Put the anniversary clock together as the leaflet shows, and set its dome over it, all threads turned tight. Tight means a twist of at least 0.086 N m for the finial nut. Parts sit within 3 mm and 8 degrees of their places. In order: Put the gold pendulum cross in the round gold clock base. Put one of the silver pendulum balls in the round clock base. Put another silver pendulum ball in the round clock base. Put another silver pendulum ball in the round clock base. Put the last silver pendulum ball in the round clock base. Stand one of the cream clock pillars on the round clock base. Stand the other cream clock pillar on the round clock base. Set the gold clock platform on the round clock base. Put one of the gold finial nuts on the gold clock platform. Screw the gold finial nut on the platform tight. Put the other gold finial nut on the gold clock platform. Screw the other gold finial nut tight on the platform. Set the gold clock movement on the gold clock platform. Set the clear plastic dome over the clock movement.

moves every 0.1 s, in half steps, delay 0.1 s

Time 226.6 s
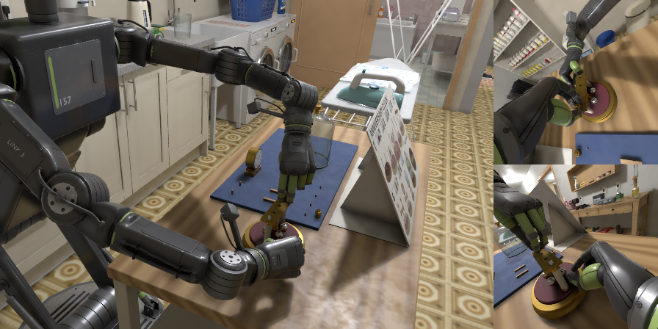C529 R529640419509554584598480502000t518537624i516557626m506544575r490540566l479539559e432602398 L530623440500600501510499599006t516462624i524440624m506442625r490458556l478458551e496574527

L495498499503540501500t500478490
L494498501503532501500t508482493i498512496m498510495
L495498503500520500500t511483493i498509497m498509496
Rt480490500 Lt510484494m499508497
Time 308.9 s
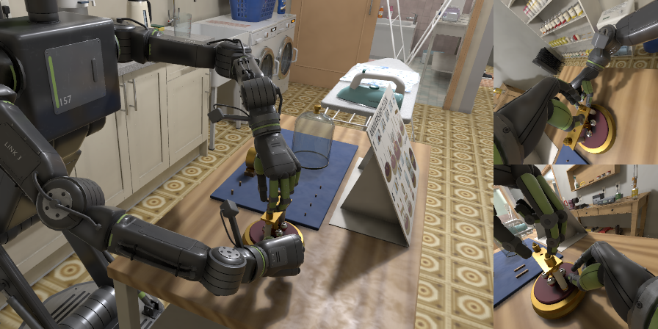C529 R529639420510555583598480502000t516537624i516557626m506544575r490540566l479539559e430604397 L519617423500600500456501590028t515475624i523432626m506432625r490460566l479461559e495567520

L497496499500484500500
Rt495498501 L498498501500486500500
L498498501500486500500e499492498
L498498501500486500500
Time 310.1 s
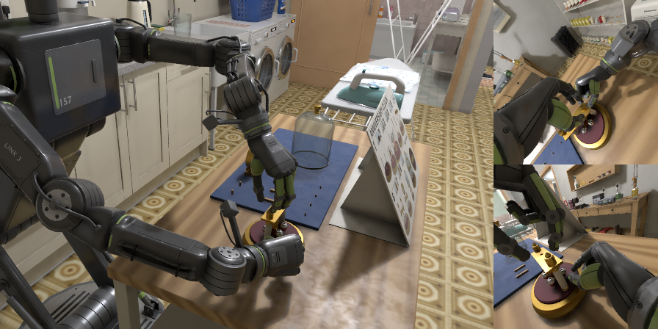C529 R529639420510555583598480502000t516538624i516557626m506544575r490540566l479539559e429605397 L519616423501600499430501571028t515475624i523432626m506432625r490460566l479461559e495565518

Rt495496500
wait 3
L497498502
hold
Rt495497501
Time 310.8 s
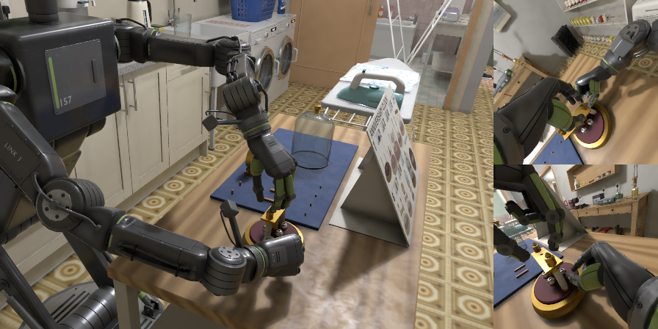C529 R529639420510555583598480502000t516537624i516557626m506544575r490540566l479539559e429605397 L519616423501600499429501571028t515475624i523432626m506432625r490460566l479461559e495565518

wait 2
R495492503 L502498496
R495480503 L505500492501500502500
R497478502500498500500 L503500494
R498486504t502501500
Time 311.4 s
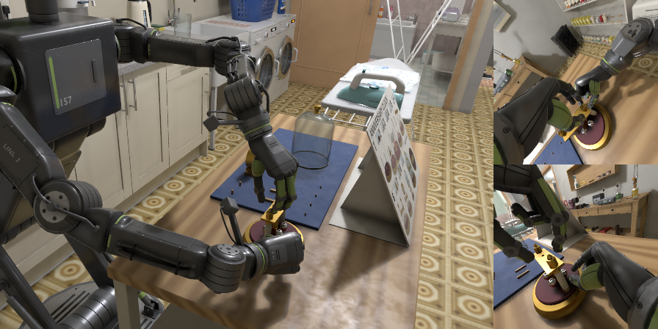C529 R528638420510556583598480502000t512535625i516557626m506544575r490540566l479539559e428606396 L519617422500600500429500571028t515475624i523432626m506432625r490460566l479461559e495565516

R496502505t504502500
R495514503
R497512502
hold
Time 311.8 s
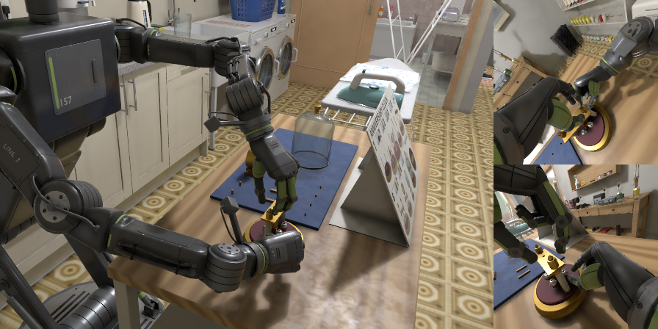C529 R528638420509555583598480503000t514536625i516557626m506544575r490540566l479539559e429605396 L520617422500600500429500571028t515475624i523432626m506432625r490460566l479461559e495565516

Rt500501500
Rt500501499
hold
R497500502
R497502502
R498502504
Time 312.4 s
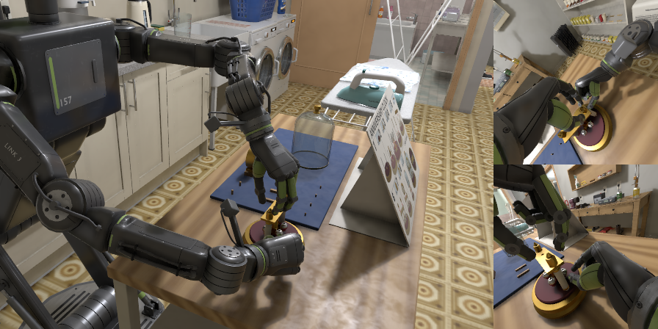C529 R528639420509555583598480503000t515538624i516557626m506544575r490540566l479539559e429605397 L520617422500600500429500571028t515475624i523432626m506432625r490460566l479461559e495565516

R498504504t499499501
hold
Rt497498501
hold
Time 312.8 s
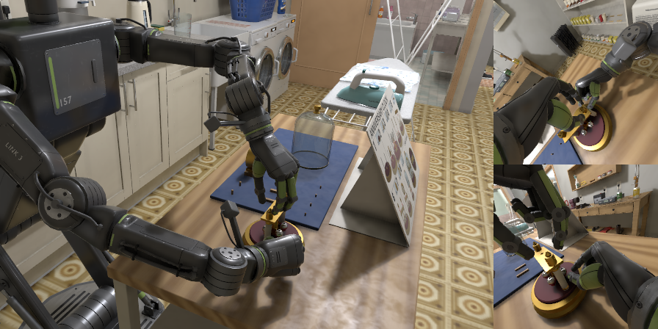C529 R529640420509555583598480503000t517539624i516557626m506544575r490540566l479539559e430604397 L520617422500600500429500571028t515475624i523432626m506432625r490460566l479461559e495565516

Rt496497501
Rt495497501
R495508503
R495514503
R496516505498498501500t494496500
R497514506t492495500
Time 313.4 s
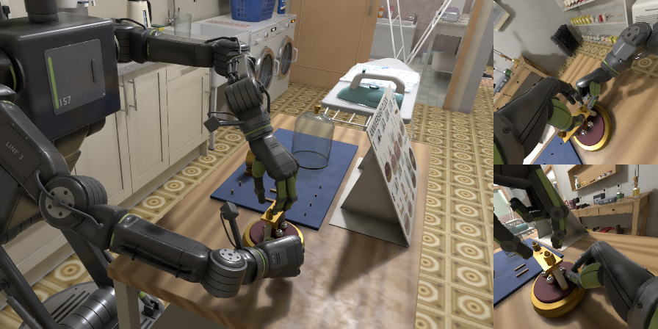C529 R529640420509555583598479503000t520540624i516557626m506544575r490540566l479539559e431604398 L519617422500600500429500571028t515475624i523432626m506432625r490460566l479461559e495565516

Rt490494500
R496512505t489493501
Rt488493501
Rt487493501
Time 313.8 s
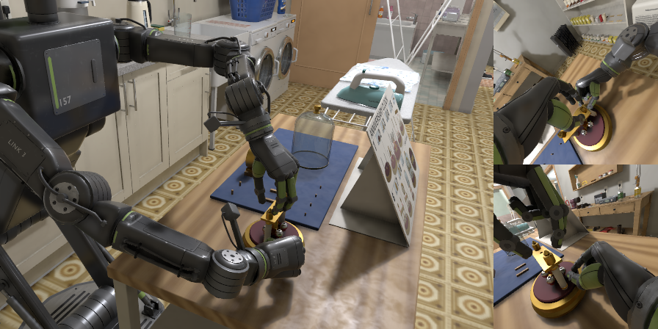C529 R529641420508555583598480504000t520540624i516557626m506544575r490540566l479539559e432602399 L519617422500600500430500571028t515475624i523432626m506432625r490460566l479461559e495565516

Rt486493501 Li500501500
R493516504t485492501 L501502502t501495499i500504499m500502500r500500499
R493518504t484492501 L501506502t500497500i500502500
R493520504 L501508502t501496499i500502499
Rt483491501 L501508502t500502500i500499500m500499500
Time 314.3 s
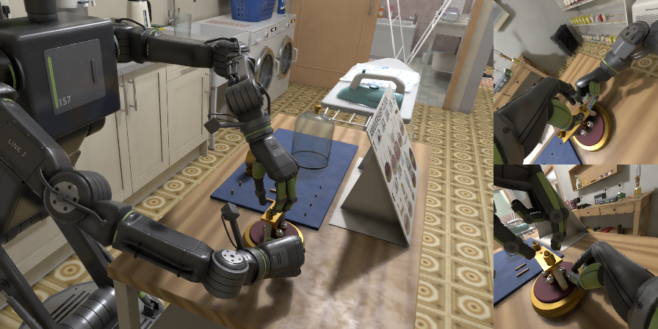C529 R529640420508555583598479504000t519540624i516557626m506544575r490540566l479539559e433602399 L519618422500600500430500571023t515472624i523434625m506433625r490460566l479461559e495566516

R496520505t482490500 L501510502t500501500m500501500
Rt481490500 L501510502i500499500
R494522506t480490500 L498508501
Rt479490500 L498508501
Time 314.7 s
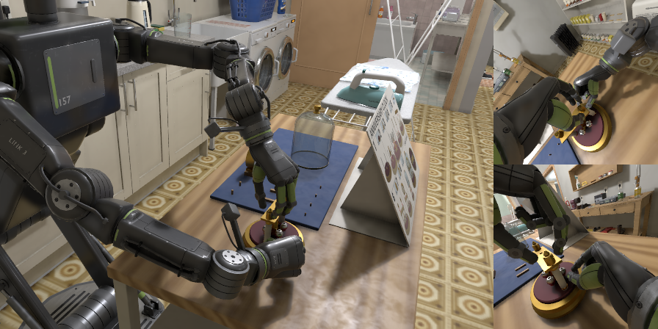C529 R529640420508554583598479504000t519539624i516557626m506544575r490540566l479539559e433601399 L520620422500600500429500571024t515473624i523434625m506434625r490460566l479461559e495567516

R493522504t478490500 L500510500
Rt478489499 L501510502
Rt477489499
hold
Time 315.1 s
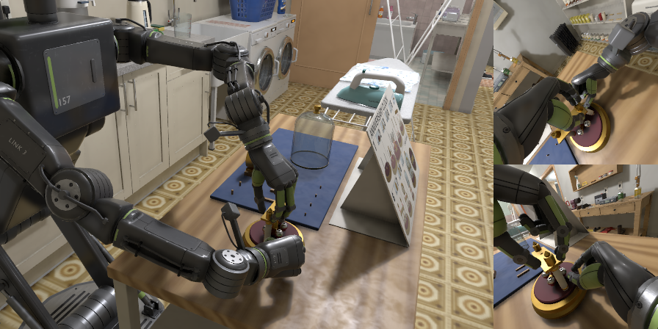C529 R529640420508554584598479504000t518539624i516557626m506544575r490540566l479539559e433601399 L519622422500600500429500571023t515473624i523434625m506434625r490460566l479461559e494569516

Rt477489499
Rt476489499
Rt476488499
Rt476488499
R494522501 L502500499
Rt476488499
Rt477488499 L502500499
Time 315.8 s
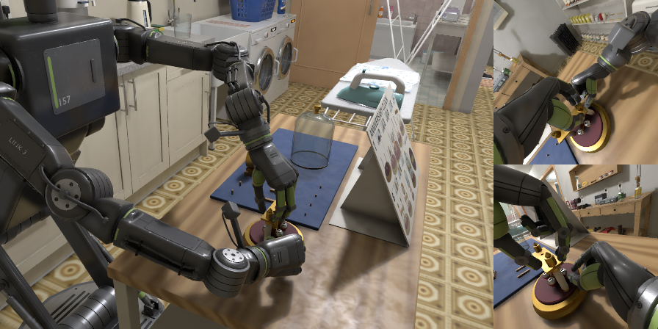C529 R529640420508554584598479504000t516538624i516557626m506544575r490540566l479539559e433601399 L520622422500600500429500571023t515473624i523434625m506434625r490460566l479461559e494569516

Rt478488499
hold
R491524501
Rt479489499 Lt500496500i500503500m500504500
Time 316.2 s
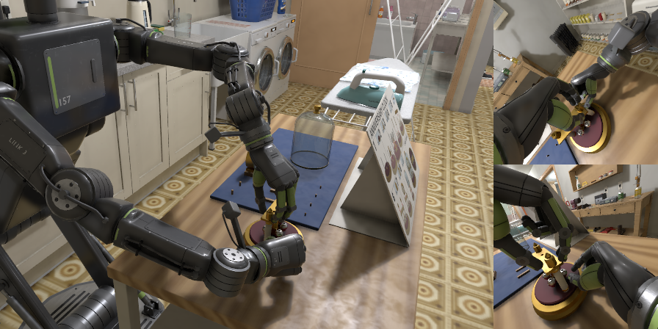C529 R529639420508554584598479504000t516537624i516557626m506544575r490540566l479539559e433601399 L520622422500600500429500571023t515473624i523434625m506434625r490460566l479461559e494569515

L501498502500498500500
Rt480488499 Li500503500m500504500
L498498501500502500500t500497500i500504500m500504500
Rt481488500 Lt500497500m500504500
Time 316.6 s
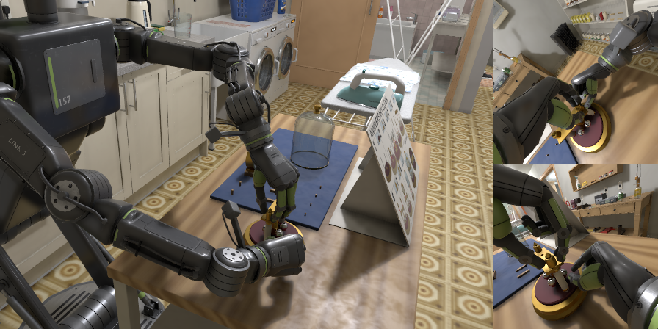C529 R529640420508554584598479504000t516538624i516557626m506544575r490540566l479539559e433602399 L520622422500600500429500570016t515469624i523437625m506438625r490460566l479461559e494569515

Li500504500m500504500
Lt500497500i500504500m500504500
Rt482488500 Lt500502500i500504500m501500500
Li500504500m500499500
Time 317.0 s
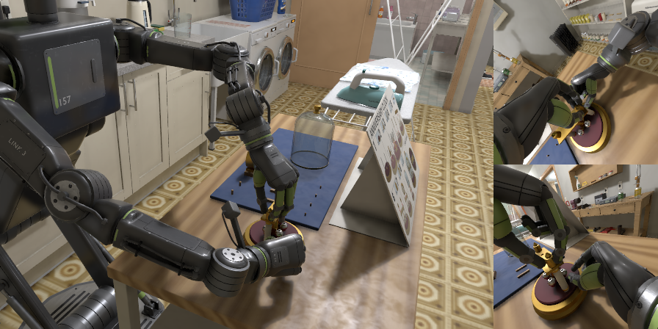C529 R529640420508554584598479504000t516538624i516557626m506544575r490540566l479539559e433602399 L520622422500600500430500571010t515467624i524441625m506442626r490460566l479461559e494569516

L500500500500516500500t500498500i500499500m500501500
Rt483488500 L500500500502544499500t500493499i499502499m500504499r500500499l500500499e503498512
L501500502502564499500t500492498r500500497l500500497e503496512
Re495506503 L501498502500570500500t500492498i499503499m500504498
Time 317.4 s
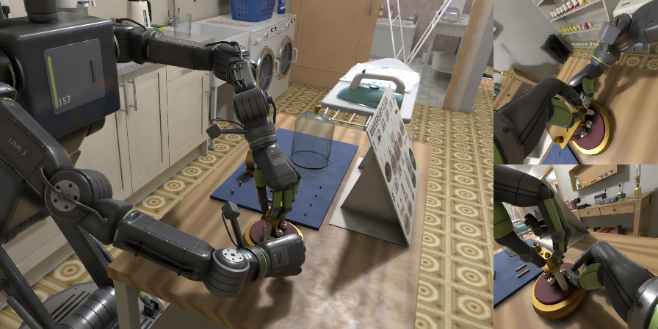C529 R529640420508554584598479504000t517538624i516557626m506544575r490540566l479539559e433601399 L520622422500600501447499585009t515467624i523442625m506442626r490460565l479461559e495569517

L502498499500572500500t500492498i500504499m500504498r500500497
L500498500500574500500t500491498m499505498r500500497l501499498
L500498500500578500500t499490497i499505498l501499498
L501498497500576500500t499490497r500500497l501499498
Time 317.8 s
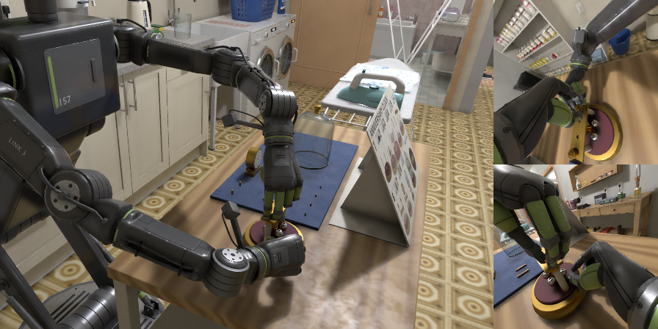C529 R529640420508554583598479504000t517538624i516557626m506544575r490540566l479539559e433602399 L520622422500600500498500600008t516466624i524442625m506443625r490460561l479460555e494572516

Rt483488501 L501498497500568500500m500504498r500500497l500500498
L500498500502562499500l500500498
L500498500502544499500
L499498498t498490496m500502499r500499498l500499498
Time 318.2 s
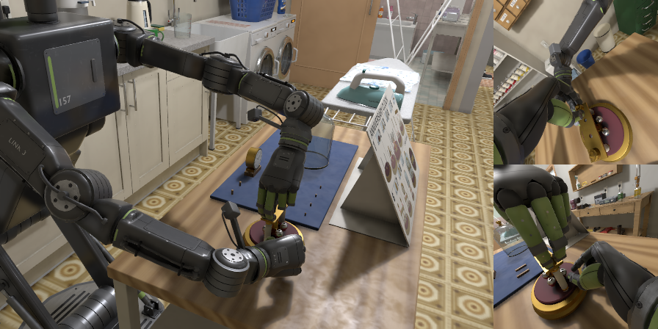C529 R529640420508554583598479504000t517538624i516557626m506544575r490540566l479539559e433601399 L520622422500600500545500589007t517466624i523442625m506445625r490460558l479460553e490573502

L500498500500504500500
Rt483487500
Lt497490497r499499499l500499499
Rt484487500 L498498501500500500500
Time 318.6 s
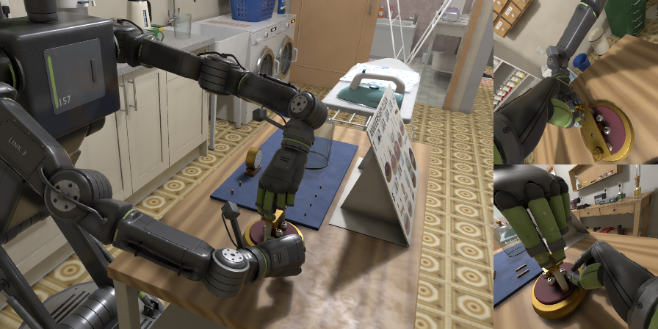C529 R529640420508554583598479504000t517538624i516557626m506544575r490540566l479539559e433601399 L520622422499600499549501587007t517466624i523442625m506444625r490459557l478459551e488572498

hold
Rt484487501 L500500500t497490497r500498499
hold
hold
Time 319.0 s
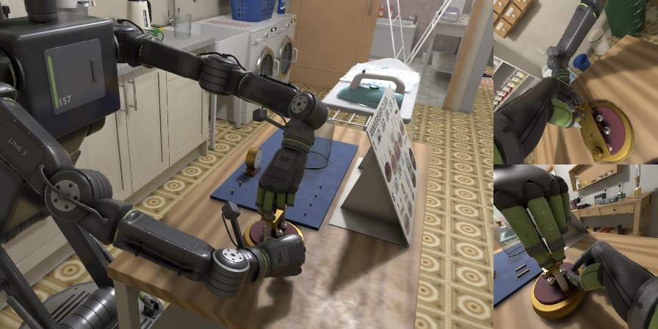C529 R529640420508555583598479504000t517538624i516557626m506544575r490540566l479539559e433601399 L520622422499600499549502587008t516466624i523442625m506444625r490458556l478458551e488573498

L499498498t498495498i500503499m500501499r499500500
R492522502 L499498498503494498500t501500500i500500501m500501500r500501500
L499498498502476496500t500502500i500498500m500498500
L500498500501454497500t500504500i500495500m500495500
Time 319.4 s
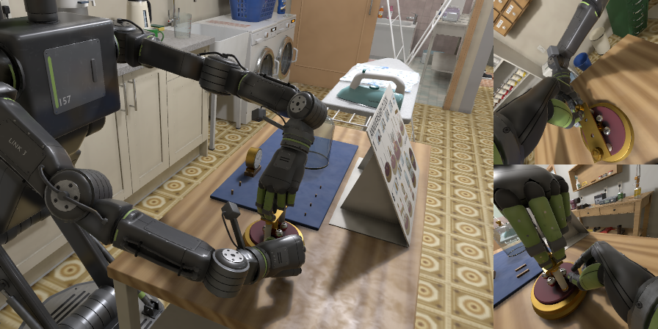C529 R529640420508554583598479504000t518538624i516557626m506544575r490540566l479539559e433601399 L520622421500600500545500589010t516468624i524442626m506444625r490458556l478458551e488573498

L499498503500438500500
R492522502 L498500504500428500500i500497500
L497498502498424501500t499500500m500496500r500501504l500501501e517478555
L498498501498424501500i500499500m500497501l501502505
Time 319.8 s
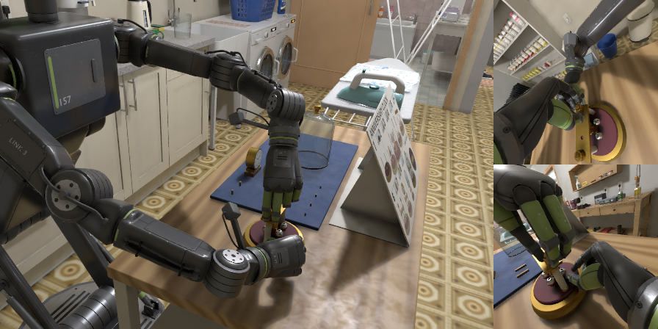C529 R529640420508554583598479504000t518538624i516557626m506544575r490540566l479539559e433601399 L520622422501600501499499600017t516471624i524437625m506439624r490458556l478458551e493574513

L498498501498432501500r500501507l500502504
L497498499497442499500r500501505l501502506
L500498500500464500500m500499500r500500504
L500498500r500500502l501500504
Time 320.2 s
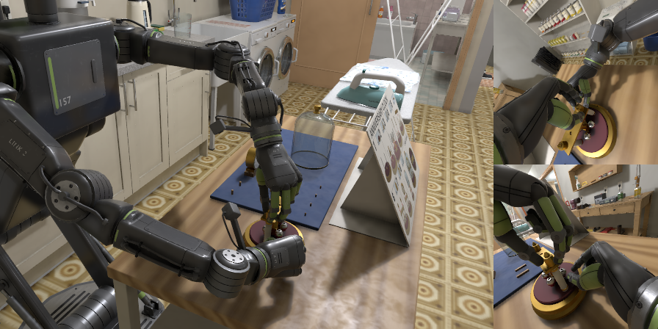C529 R529640420508554584598479504000t518538624i516557626m506544575r490540566l479539559e433602399 L520622422501600500454500589019t515470624i524436625m506436625r490460563l478461556e495568518

Lr500500502l500500502
Rt482488501 Lr500500502
Ll500500501
Lr500500501
L498500501
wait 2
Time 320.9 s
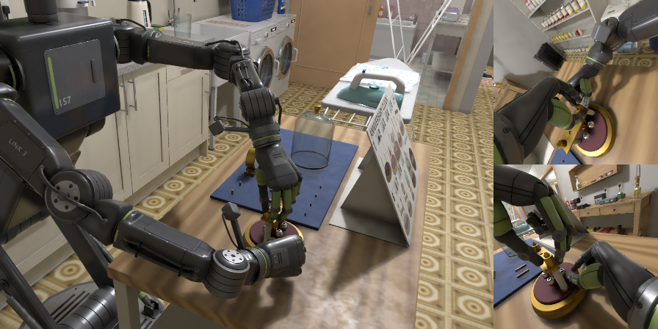C529 R529640420508554584598479504000t518538625i516557626m506544575r490540566l479539559e433602399 L520622422500600500452500588019t515470624i524436625m506436625r490460566l479461560e495568518

L499500503
Rt482487500
hold
Lt500496500i500504500m500505500
L500498500500498500500
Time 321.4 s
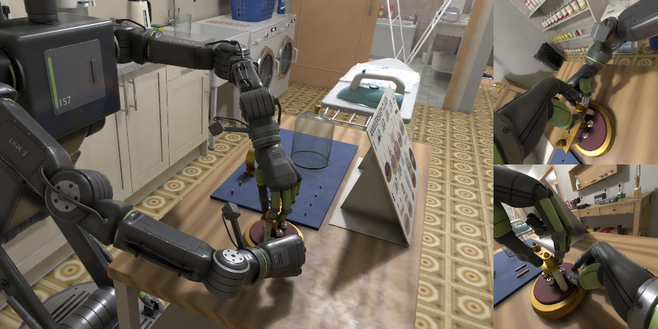C529 R529640420508554584598479504000t518538624i516557626m506544575r490540566l479539559e433602399 L520622422500600500452500588019t515470624i524437625m506436625r490460566l479461560e495568518

Lt500496500i500504500m500505500
Lt500496500i500505500m500505500
Lt500501500m500505500
Rt481487500 L498498501500502500500i500505500m500505500
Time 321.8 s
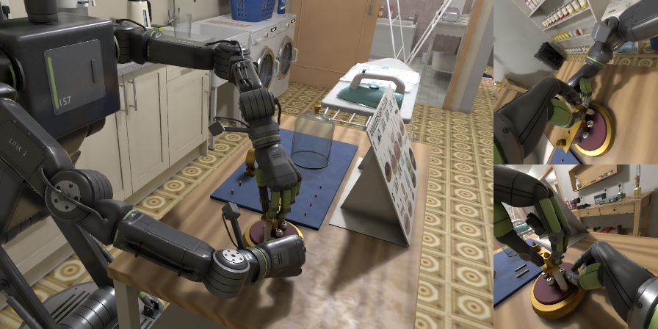C529 R529640420508554583598479504000t518538624i516557626m506544575r490540566l479539559e433602399 L520622422500600501452500588010t515467625i524442625m506442626r490460566l479461560e495568518

Lt500496499i499501499m500501499
Lt500491498i499503499m500503498r500500498l500500498
Lt501487497i499504498m500505497r500500497l501500497
L500498500500512500500t501489497i499505498
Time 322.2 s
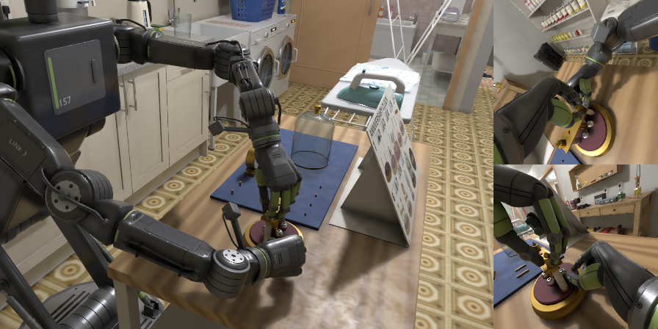C529 R529640420508554584598479504000t518537624i516557626m506544575r490540566l479539559e433602399 L520622422500600501452500588009t515466624i524442625m506443626r490460565l478461559e495568518

L500498500500534500500t501489497i499506498m500507497r500500497l501499497
L500500500500552500500r500500497
L500500500500566500500l500500498
Rt481488500 L500500500500574500500m500505498r500500497l500500498
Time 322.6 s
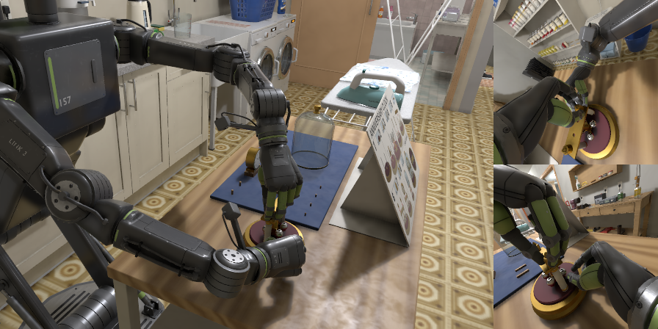C529 R529640420508554583598479504000t518538624i516557626m506544575r490540566l479539559e433602399 L520622422500600501479499598007t516466624i524443625m506444625r490460561l479460555e495570518

L499498498500576500500
L499498498500574500500t499489497r500499497l500499498
L500498500500568500500
L500498500500550500500
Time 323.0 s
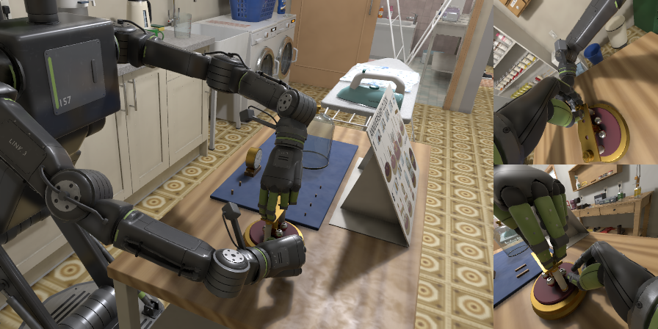C529 R529640420508554583598479504000t518538624i516557626m506544575r490540566l479539559e433602399 L520622422499600500534500594007t516466625i524443625m507444625r490459558l479460553e492574508

L499498498501526497500t499488496r500499498l500499498
hold
hold
L500498500500498500500t499490497i499504498m499503498r499499499
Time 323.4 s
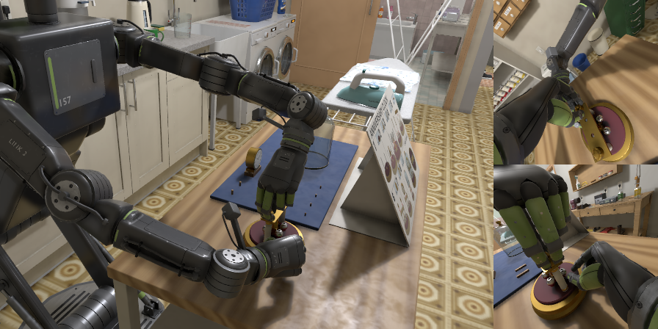C529 R529640420508554583598479504000t518538624i516557626m506544575r490540566l479539559e433602399 L520622422500600500549500587007t516466625i524443625m507444625r490458556l478459551e488573498

L500498500500492500500t499496499i500501499m500501499r499500500
L500498500501470497500t500501500i500499500m500499500r500500501l500500501
Rt480488500 L500498500501448497500t500503500i500497500m501497500e527504573
L499500503499434498500t500504500i500495500m500495500
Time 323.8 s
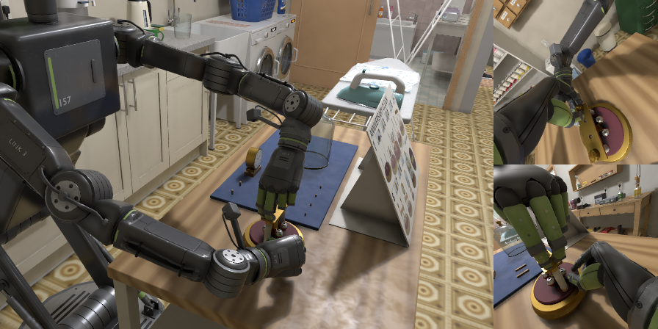C529 R529640420508554584598479504000t518538624i516557626m506544575r490540566l479539559e433602399 L520622421500600500535500594010t516468625i524442625m506443625r490458557l478458551e490574503

L498500504498426501500t500506499i500493500m500491500r500500503l500500501
L498500504498424501500t499503499m500493500r500501504l501502505
L498498501497426499500m500496500l500501504
L498498501498426501500t499499500r500503504e503492517
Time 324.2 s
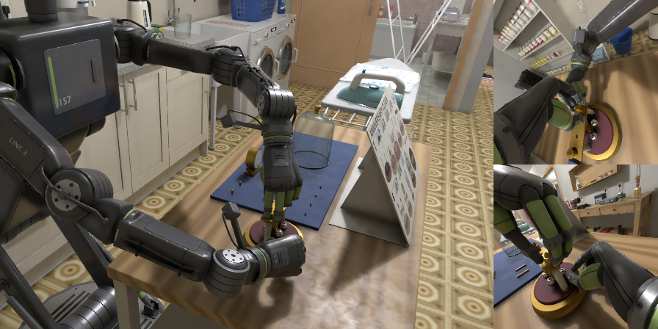C529 R529640420508554584598479504000t518538624i516557626m506544575r490540566l479539559e433601399 L520622422500600500482500598022t516473624i524436625m507435625r490459560l478460555e494572517

L498498501498426501500r500502503l500500502e499514494
Rt481489500 L498500501500424500500r500501503
L500496500499444498500r500499503l501501503
L500498500500474500500
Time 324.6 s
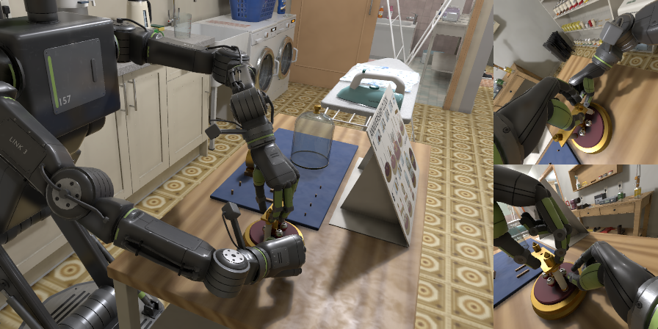C529 R529640420508554584598479504000t518538624i516557626m506544575r490540566l479539559e434601399 L520622422500600500434500575022t515472624i524435625m507435625r490461564l478460557e495572517

hold
hold
Lt500495500i500504500m500505500
hold
Li499504500m500505500
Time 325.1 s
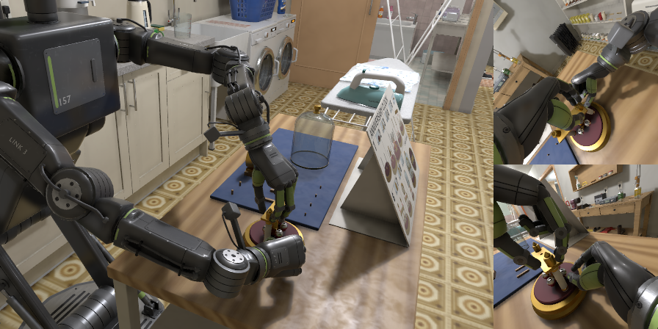C529 R529640420508554584598479504000t518538624i516557626m506544575r490540566l479539559e434601400 L520622422500600500430500571021t515471624i524436625m507436625r490460566l479461559e494571516

Lt500496500i499505500m500505500
Lt500496500m500505500
Li500502500m499500500
Lt500495498i500503499m499504498
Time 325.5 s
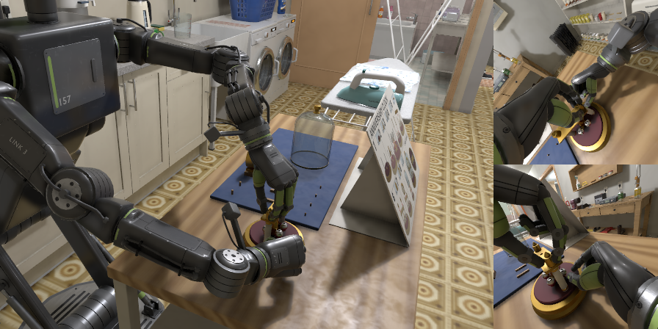C529 R529640420508554584598479504000t518538624i516557626m506544575r490540566l479539559e434601399 L520622422500600500430500571010t515466624i524440626m507441626r490460566l479461559e494571516

Lt502484494i499508497m499509496r500499498l500500498
Lt503475489i498513495m499514493r500500497
Lt503474489i497513495m499514493l501500497
Lt503474488i497513494r500500497
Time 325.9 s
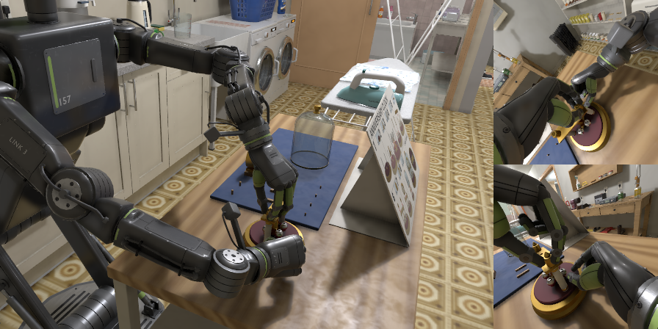C529 R529640420508554584598479504000t518538624i516557626m506544575r490540566l479539559e434601399 L520622422500600500430500571006t515463623i524442625m505443625r490460564l479461557e494571516

Rt481489501 Lt503474488i497514494m500513494r500500497l501499498
Rt481490501 Lm501511494l500500498
Lt503476489i497514495m501511495r500500497l500500498
Rt481489500
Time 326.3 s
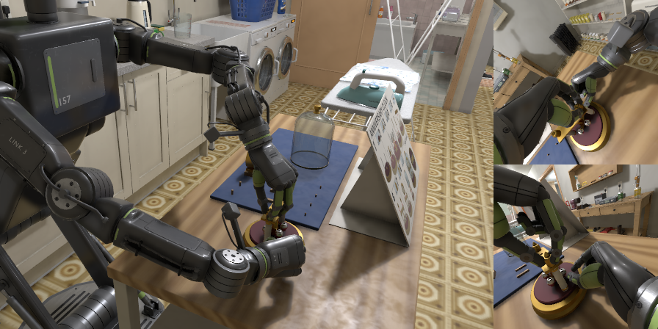C529 R529640420508554584598479504000t518539625i516557626m506544575r490540566l479539559e434601399 L520622422500600500430500571004t516463623i524442625m505444624r491460561l479460555e494571516

Lt501478491i497513495m501509496r499500497l500499498
Rt481488499 Lt501479492i497513495r499499498l500499498
Lt501481492i497512495m500508496
Lt500482493i497510496m500507496r500499499l500499498
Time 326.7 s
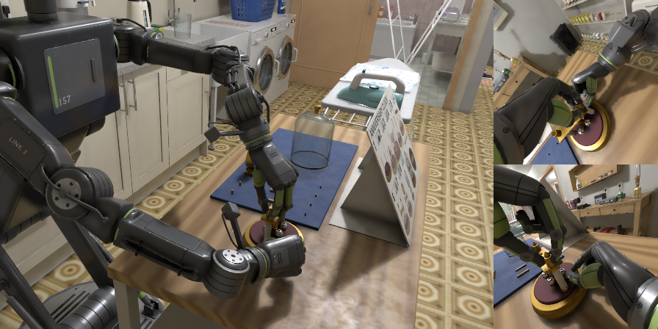C529 R529640420508554584598479504000t518539625i516557626m506544575r490540566l479539559e434601399 L520622422500600500430500571005t516463624i524442625m506444625r490460558l479459552e494571516

Rt481488500 Lt500484494m500506497r500499499
L500500500500502500500t500485494r500499499
Rt481488500 L500500500500514500500t500484494r500499499
L500500500500526500500r500498499
Rt482487500 L500500500500536500500t500481493i498511496m500507497
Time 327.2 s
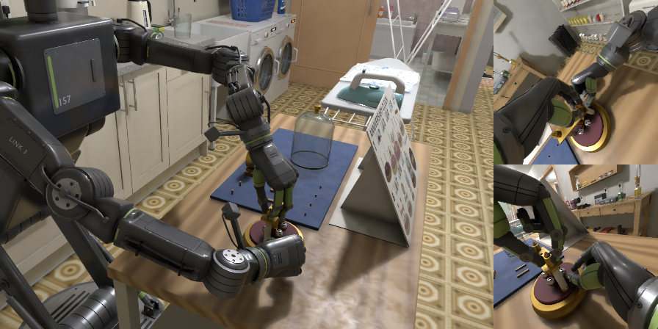C529 R529640420508554584598479504000t518538624i516557626m506544575r490540566l479539559e434601399 L520622422500600500433500574006t516464624i524442625m506444625r490458556l478459551e494572517

L500500500500542500500t501480492m500508496
L500500500500542500500
L500500500501544502500
L499500498501544502500
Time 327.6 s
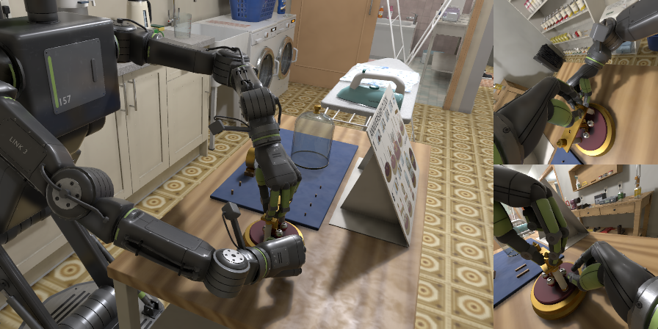C529 R529640420508554583598479504000t518538624i516557626m506544575r490540566l479539559e434601399 L520622422500600500457500590005t515464624i524442625m506444625r490457556l478459551e495573519

L499500498500542500500
L497500499500540500500
Rt482488501 L497500499500532500500
L497500499500518500500
